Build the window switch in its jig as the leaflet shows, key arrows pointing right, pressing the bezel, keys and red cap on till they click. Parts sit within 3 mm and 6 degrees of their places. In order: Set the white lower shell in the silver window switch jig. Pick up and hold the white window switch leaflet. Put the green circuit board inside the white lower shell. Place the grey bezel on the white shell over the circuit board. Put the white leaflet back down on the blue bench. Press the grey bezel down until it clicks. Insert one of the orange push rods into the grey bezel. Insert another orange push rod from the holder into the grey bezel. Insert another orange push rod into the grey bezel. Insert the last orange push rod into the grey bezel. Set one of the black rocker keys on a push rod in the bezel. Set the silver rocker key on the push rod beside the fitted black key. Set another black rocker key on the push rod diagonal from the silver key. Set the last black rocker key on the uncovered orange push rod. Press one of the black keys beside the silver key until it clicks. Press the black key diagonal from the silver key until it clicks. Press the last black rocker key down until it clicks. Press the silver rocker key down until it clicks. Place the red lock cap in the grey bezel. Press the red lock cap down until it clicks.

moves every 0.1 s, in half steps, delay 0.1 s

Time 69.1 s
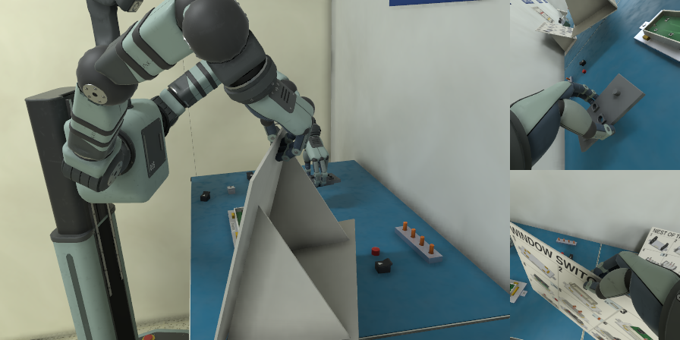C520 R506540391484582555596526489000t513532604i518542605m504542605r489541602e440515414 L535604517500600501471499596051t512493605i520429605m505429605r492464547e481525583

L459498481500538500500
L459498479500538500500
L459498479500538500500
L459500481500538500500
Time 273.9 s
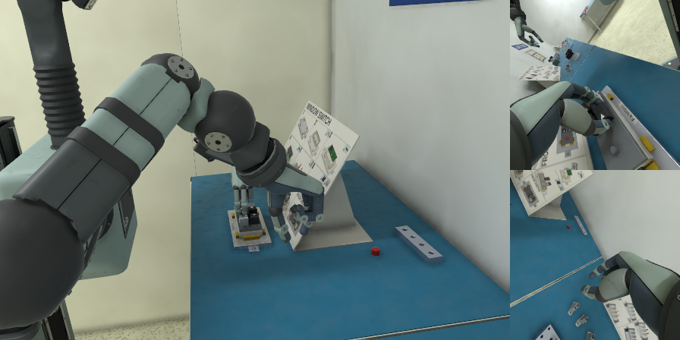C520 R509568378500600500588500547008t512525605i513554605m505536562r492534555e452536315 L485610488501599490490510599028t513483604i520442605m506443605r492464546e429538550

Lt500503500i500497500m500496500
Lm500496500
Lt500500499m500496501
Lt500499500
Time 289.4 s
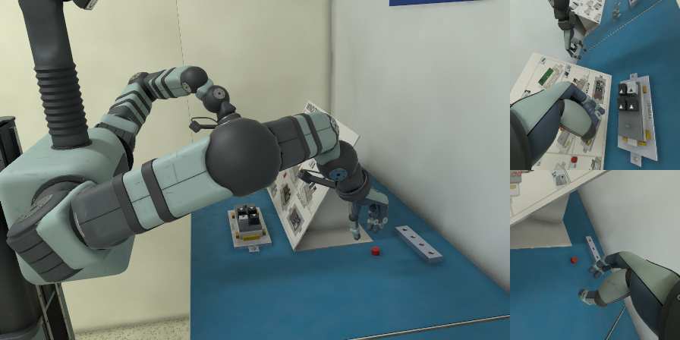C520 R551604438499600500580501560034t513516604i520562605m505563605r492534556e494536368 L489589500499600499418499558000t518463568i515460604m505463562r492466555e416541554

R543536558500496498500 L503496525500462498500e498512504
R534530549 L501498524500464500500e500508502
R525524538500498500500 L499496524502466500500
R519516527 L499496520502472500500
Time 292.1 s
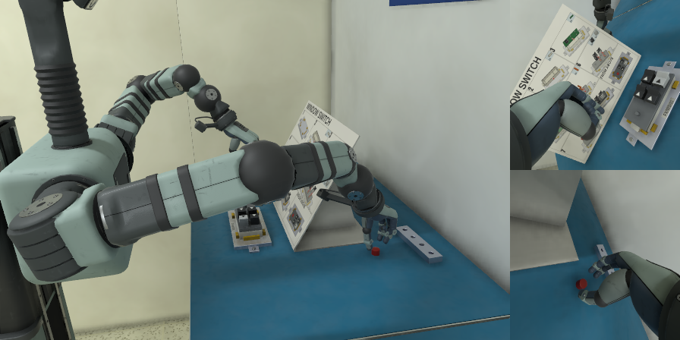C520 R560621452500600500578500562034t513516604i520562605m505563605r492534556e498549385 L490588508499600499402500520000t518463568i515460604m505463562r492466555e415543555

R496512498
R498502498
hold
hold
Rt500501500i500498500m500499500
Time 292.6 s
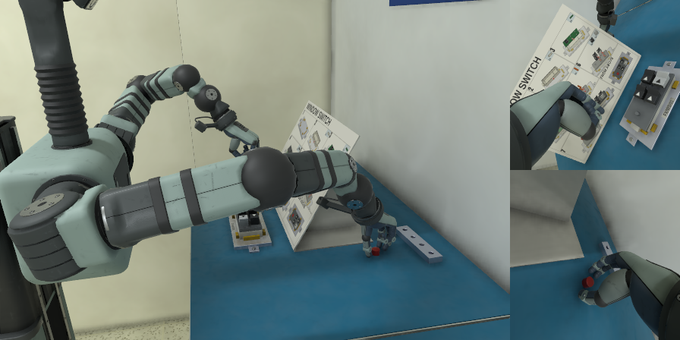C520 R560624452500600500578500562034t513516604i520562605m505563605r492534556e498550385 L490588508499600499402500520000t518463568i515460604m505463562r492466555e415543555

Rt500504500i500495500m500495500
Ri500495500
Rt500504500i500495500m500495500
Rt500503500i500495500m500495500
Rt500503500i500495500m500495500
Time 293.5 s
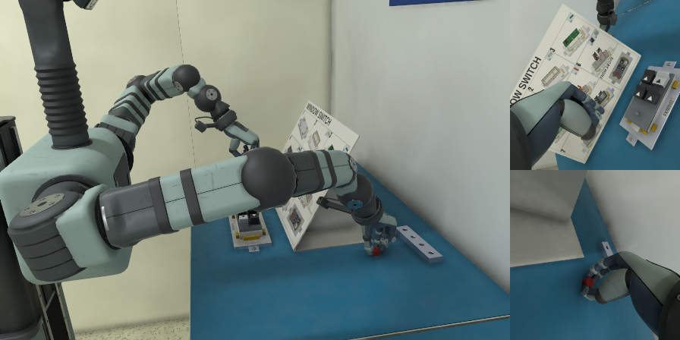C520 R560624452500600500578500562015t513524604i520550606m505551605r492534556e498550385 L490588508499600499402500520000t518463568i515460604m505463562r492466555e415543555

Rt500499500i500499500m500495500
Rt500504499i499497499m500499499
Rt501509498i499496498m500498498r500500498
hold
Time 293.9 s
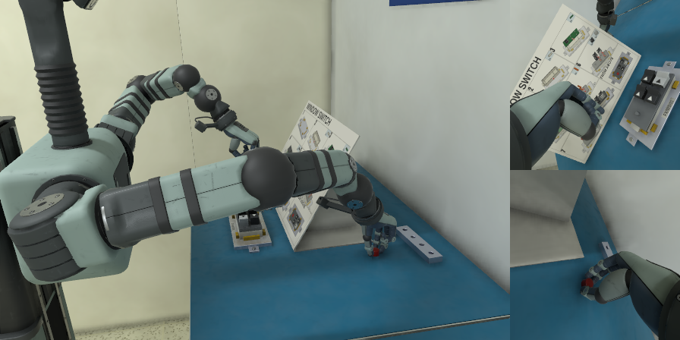C520 R560624452500600500578500562013t513523605i520548606m505549605r492534556e498550385 L490588508499600499402500520000t518463568i515460604m505463562r492466555e415543555

Rt501509498m500497499r500500497
Ri499496499
Ri499495499r500500498
Rr500500498
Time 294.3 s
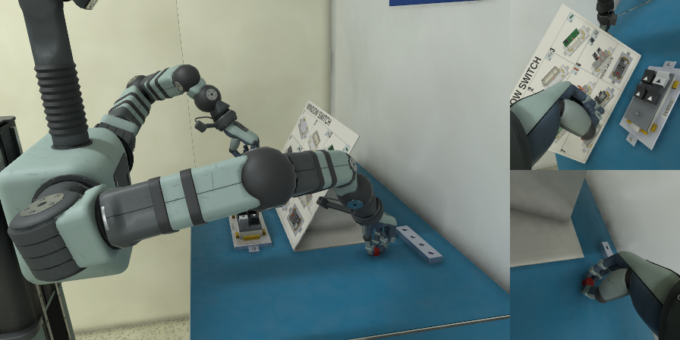C520 R560624452500600500578500562011t513525604i520548606m505549605r492534553e498550385 L490588508499600499402500520000t518463568i515460604m505463562r492466555e415543555

Rr500500498
R498496498i499495498m500496498r500500498
R498482498t500509498r500500498
R496462498r500500498
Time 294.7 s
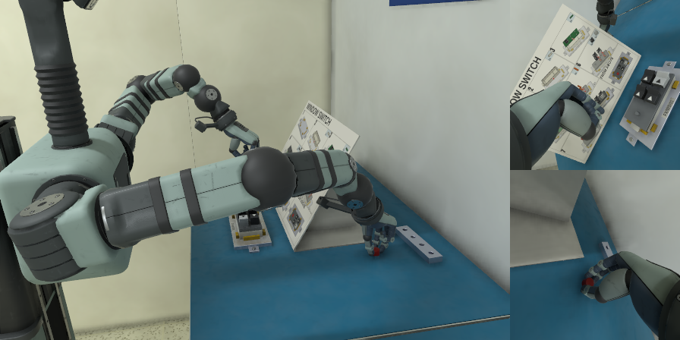C520 R560623452500600500578500562011t513525604i520547606m505549605r492534550e498550385 L490588508499600499402500520000t518463568i515460604m505463562r492466555e415543555

R494436497
R489418494
R465420487t502509498r500501499e489454476
R440436480e488458456
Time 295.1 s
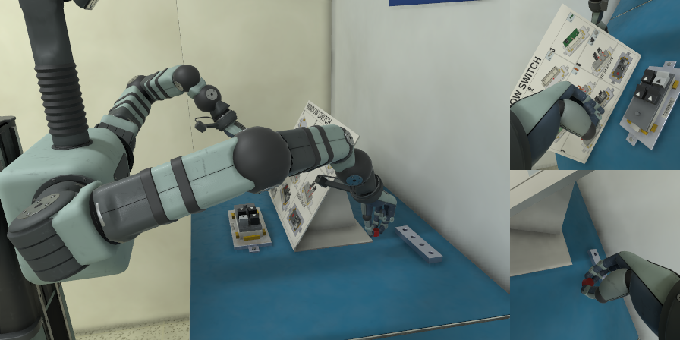C520 R558609451500600500578500562011t512525605i520547606m505549605r492534549e496543384 L490588509499600499402500520000t518463568i515460604m505463562r492466555e415543555

R419460473e487464444
R405482472e485470442
R400494475r500501499e486478450
R397498483e487482464
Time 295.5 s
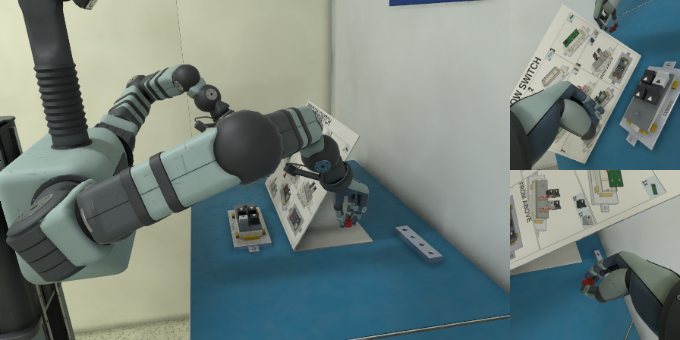C520 R537602445500600500578500562011t513525605i520547606m505549605r492535548e492533369 L490588508499600499402500520000t518463568i515460604m505463562r492466555e415543555

R397498501e489482489
R401498519e492480515 L498498498
R406496540e494478544
R416498556e494478566
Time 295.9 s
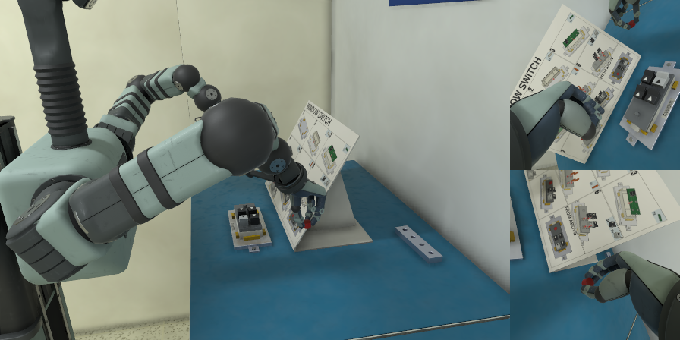C520 R519601448500600500578500562011t513525605i520547606m505549605r492536547e490529368 L490588508499600499402500520000t518463568i515460604m505463562r492466555e415543555

R427498565e492482578
R439496565e490488579
R450496556
R460498545
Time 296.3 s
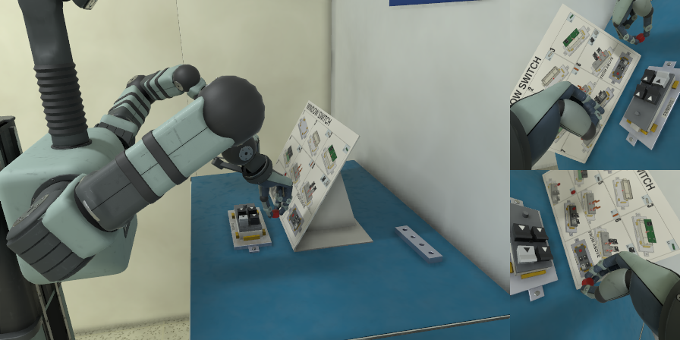C520 R503601464500600500578500562011t513525605i520547606m505549605r492536547e488524387 L490588509499600499402500520000t518463568i515460604m505463562r492466555e415543554

R470498530
R479498521
R489498511
hold
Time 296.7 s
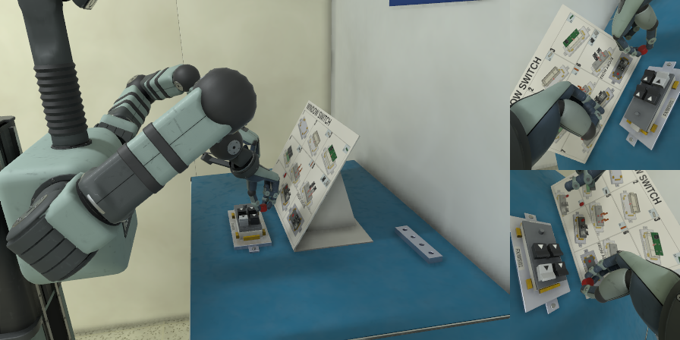C520 R498600469500600500578500562011t513525605i520547606m505549605r492536547e486524393 L490588508499600499402500520000t518463568i515460604m505463562r492466555e415542554

hold
hold
B500504500
B500514499
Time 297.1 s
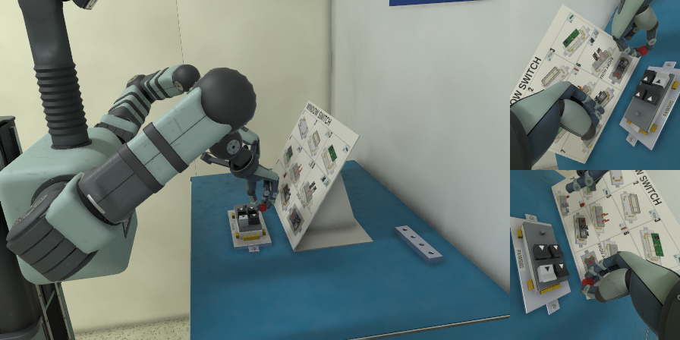C520 R498600469500600500578500562011t513525605i520547606m505549605r492536547e486523394 L490588508499600499402500520000t518463568i515460604m505463562r492466555e415543555

B500528499
B501539499
B501543499
B500539498
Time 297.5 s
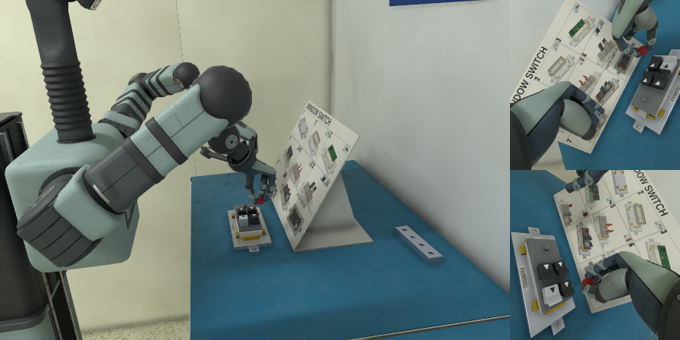C520 R497600481500600500578500562011t513525605i520547606m505549605r492536547e484524404 L488588521499600499402500520000t518463568i515460604m505463562r492466555e414543565

B500529498
B500514499
hold
Rt500510497m500497499
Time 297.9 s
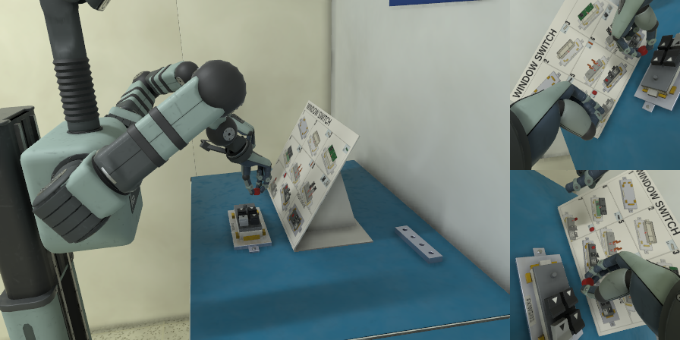C520 R495600492500600500579500562011t513525605i520547606m505549605r492536547e483523415 L487588531499600499402500521000t518463568i515460604m505463562r492466555e413542577

hold
hold
hold
hold
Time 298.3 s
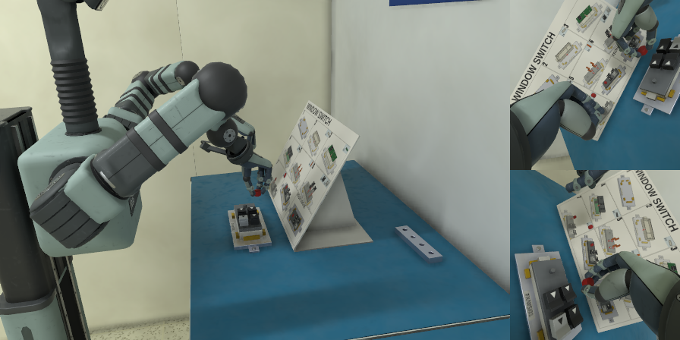C520 R495600491500600500579500562011t512525604i520548606m505549605r492536547e483524415 L487588531499600499402500521000t518463568i515460604m505463562r492466555e413543577

hold
hold
hold
R487510510
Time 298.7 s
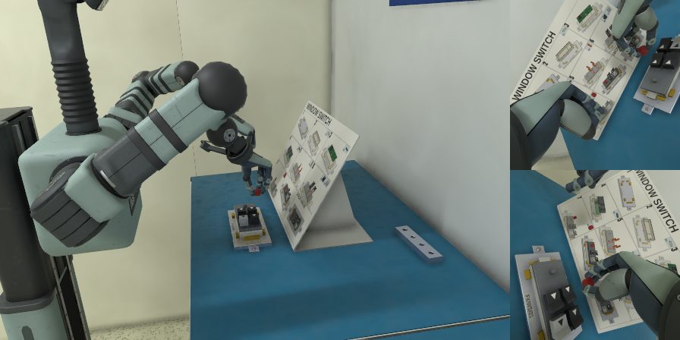C520 R495600491500600500579500562010t512526604i520548606m505550605r492536547e483524415 L487588530499600499402500521000t518463568i515460604m505463562r492466555e413542577

R475520525t502508497
R468528532
R466532534
R470526529
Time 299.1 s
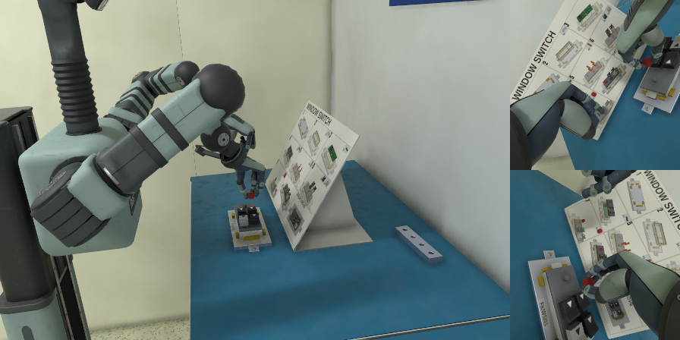C520 R489606498500600500579500562010t513526604i520548606m505549605r492536547e481526425 L487588531499600499402500521000t518463568i515460604m505463562r492466555e413543577

R478516517
R487508506
hold
hold
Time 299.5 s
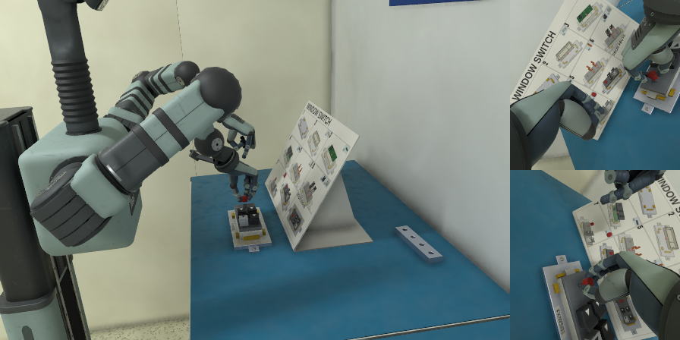C520 R486609501500600500579500562010t513526604i520548606m505549605r492536547e480527429 L487588531499600499402500521000t518463568i515460604m505463562r492466555e413542577

hold
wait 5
R498502500
R498506500
R498508500
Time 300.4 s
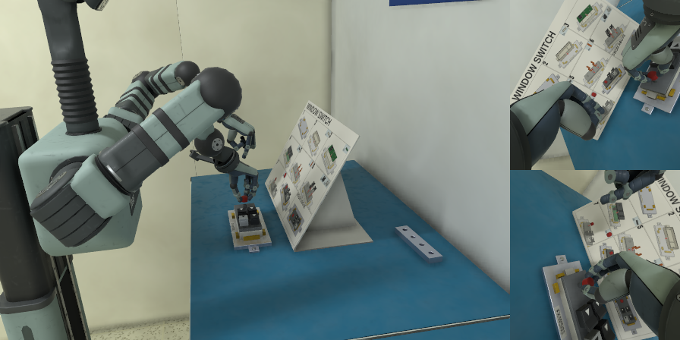C520 R486609501500600500579500562010t513526604i520548606m505549605r492536547e480527429 L487588531499600499402500521000t518463568i515460604m505463562r492466555e413542577

R498510498
R496510498
R496510498
R498510498
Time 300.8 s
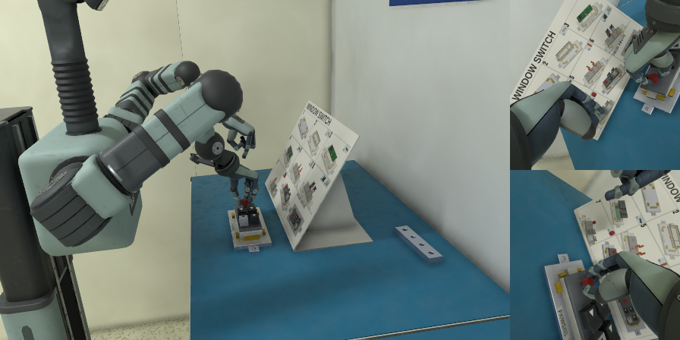C520 R486612501500600500579500562010t513526604i520548606m505549605r492536547e480529430 L487588531499600499402500521000t518463568i515460604m505463562r492466555e413542577

R498510498
hold
hold
hold
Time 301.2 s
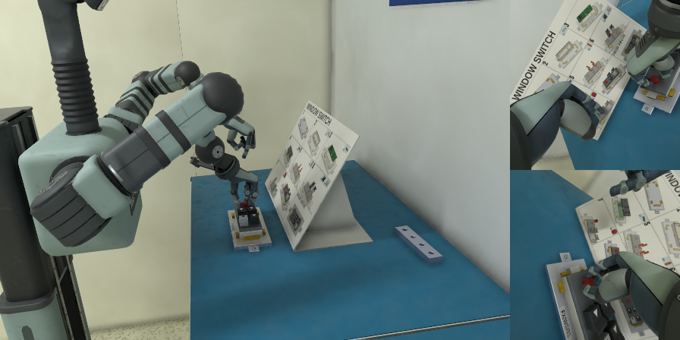C520 R486613501500600500579500562010t513526604i520548606m505549605r492536547e481529431 L487588531499600499402500521000t518463568i515460604m505463562r492466555e413542577

Rt501504499i499497499m500498499
Rt500499500i500499500m500499500
Ri500501500m500501500
hold
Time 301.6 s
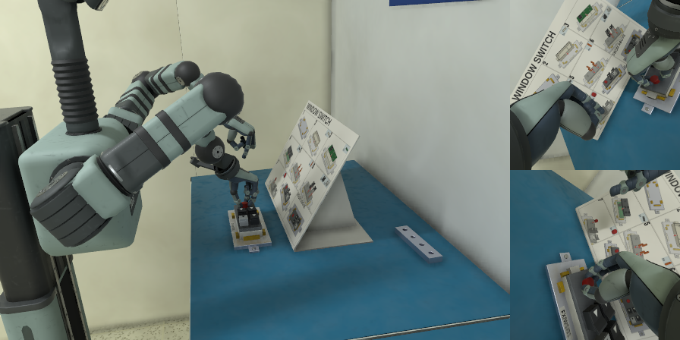C520 R486613501500600500579500562012t513525604i520548606m505550605r492536547e481529431 L487588531499600499402500521000t518463568i515460604m505463562r492466555e413542577

Rt500499500i500501500m500502500
Ri500502500m500502500
Rt500495500i500506500m500506500
Rt500494500i499509499m500507499r500499504
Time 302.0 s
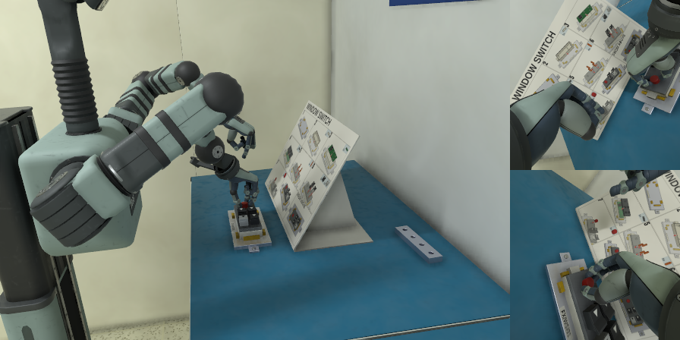C520 R486613501500600500579500562015t513523604i521550606m505552605r492536547e481529431 L487588531499600499402500521000t518463568i515460604m505463562r492466555e413542577

Rt500496501m500506500r500498505
Rr500498506
R498494498t500501500r500499505
R498482498t500502500
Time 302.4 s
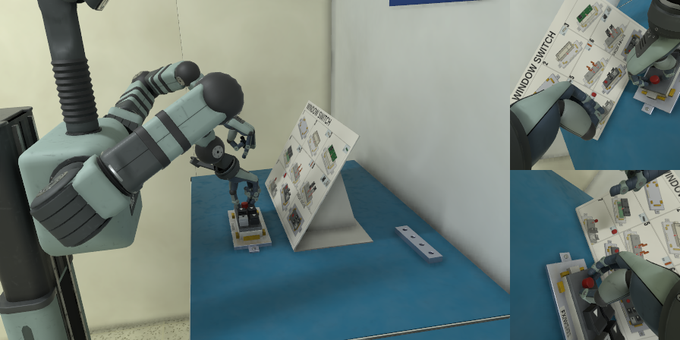C520 R486613501500600500579500562028t513518605i520558605m505559605r492534553e481529431 L487588531499600499402500521000t518463568i515460604m505463562r492466555e413542577

R498472498
R496466498
R496468498
R498474496502502500500e499494492
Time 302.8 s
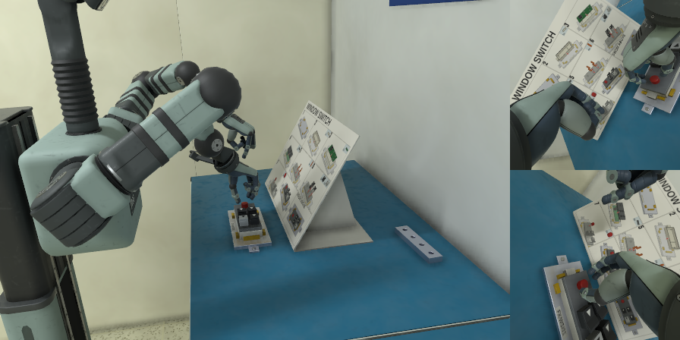C520 R486607501500600500579500562026t513520604i520559605m505559605r492534555e479525429 L487588531499600499402500521000t518463568i515460604m505463562r492466555e413542577

R498482496e501498494
hold
hold
hold
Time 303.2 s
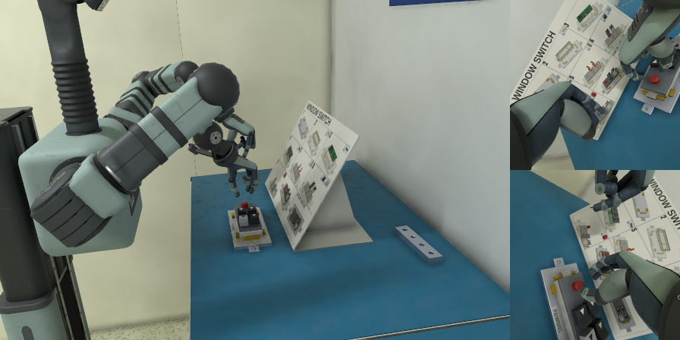C520 R486605501500600501579500561026t513520604i520559605m505559605r492534555e479525428 L487588531499600499402500521000t518463568i515460604m505463562r492466555e413543577

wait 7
Rt510505500i501509501m500503501r500500501
Rt531518495i502524499m500517503r500500513
Rt542535483i502544490m500545498r498517537
Rt533548469i501547481m499557486r495558542
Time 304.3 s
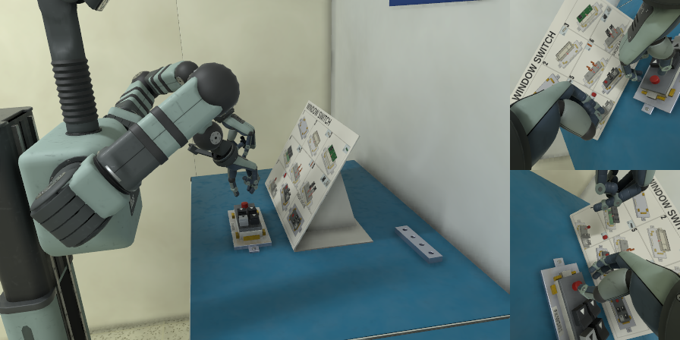C520 R486605501500600501579500561030t533529604i521574605m505569608r492533563e479525428 L487588531499600499402500521000t518463568i515460604m505463562r492466555e413543577

Rt506552462i501536479m498550478r494585515
Rt492537471m498524485r496568494
Rt489519485
Rt494504498i497495505m500495504r500507494
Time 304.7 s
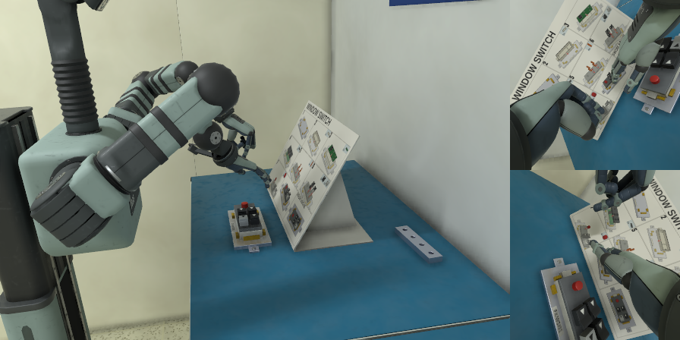C520 R486605501500600501579500561027t555581566i522616586m504624591r486609593e479525428 L487588531499600499402500521000t518463568i515460604m505463562r492466555e413543577

Rt497490507i492470520m500467515r501486508
Rt492477512i492442523m500428503r503447512
Rt483466509i495435514m501422472r505422485
Rt473461498i500448501m502448458r505436459
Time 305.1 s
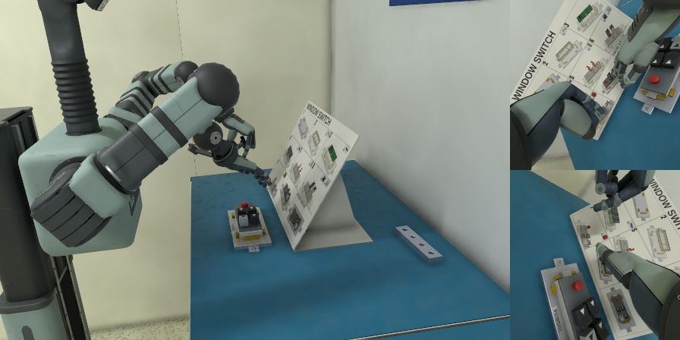C520 R486605501500600501579500561000t544572573i514579607m503570603r488582601e479525428 L487588531499600499402500521000t518463568i515460604m505463562r492466555e413543577

Rt479473494i501474497r503469461
hold
Rm500499496r500499494
Rt498498499r500500496
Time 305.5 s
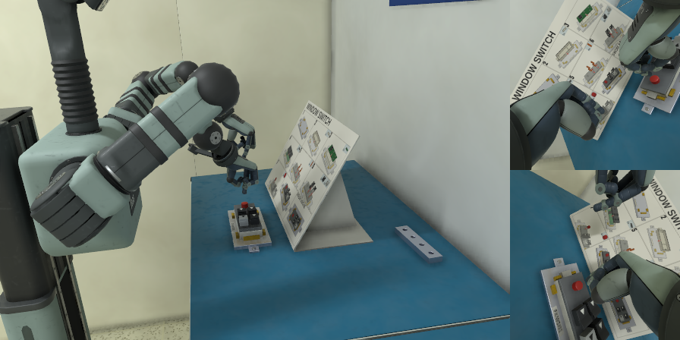C520 R486605501500600501579500561000t521540569i514543606m505537564r492533560e479525428 L487588531499600499402500521000t518463568i515460604m505463562r492466555e413543577

R499508494i500497499
R499520490t499498499i500498499r500501498
R501524492
R501524494t499499500
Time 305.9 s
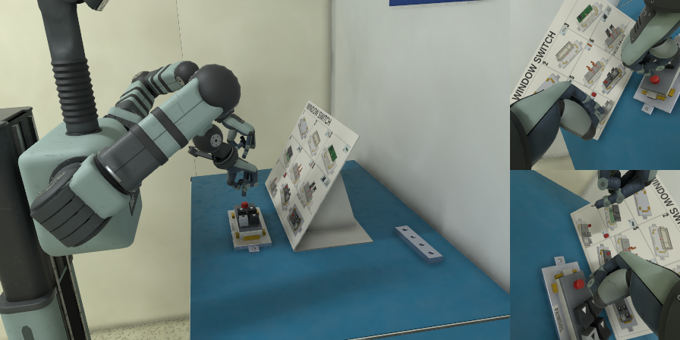C520 R486607500499600501579500561000t519538568i514540605m505536562r492534556e480526428 L487588531499600499402500521000t518463568i515460604m505463562r492466555e413543577

R498522498
R498518498
R496518498i499503501
R497522496i499504502
